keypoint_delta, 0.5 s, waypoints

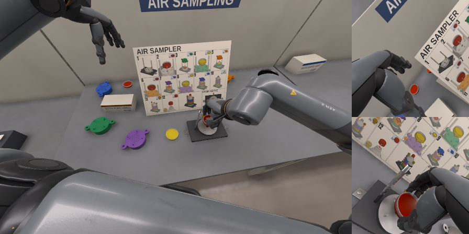R 145 414 284, 1 100 0, -17 0 99, 51, tips 17 13 124, 27 80 125, 6 81 125, -14 42 56. L -226 201 427, 0 100 0, -20 0 -98, 96, tips 17 13 122, 29 -106 123, 6 -107 125, -18 -107 121. Base. Camera 497, 0 81 58, 100 0 0

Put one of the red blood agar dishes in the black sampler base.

R500518500498500515503500487t501510499i500495500m500494499r500500500 L500500500
